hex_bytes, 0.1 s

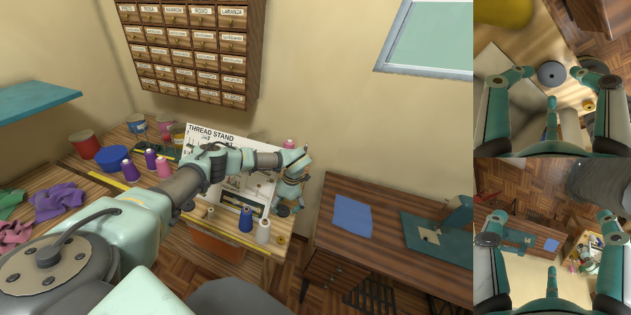R 454 129 -20, 0 100 0, -82 0 57, 142, tips 0 -82 147, 71 41 147, -71 41 147. L 185 646 466, 0 100 -1, 87 0 -49, 65, tips 0 40 147, 35 -20 147, -35 -20 146. Base. Camera 1534, 0 65 76, 100 0 0

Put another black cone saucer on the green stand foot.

80080080080080080000080080080080080080080080080080180482180A80A80C8B0800800800800800800800800800800800800
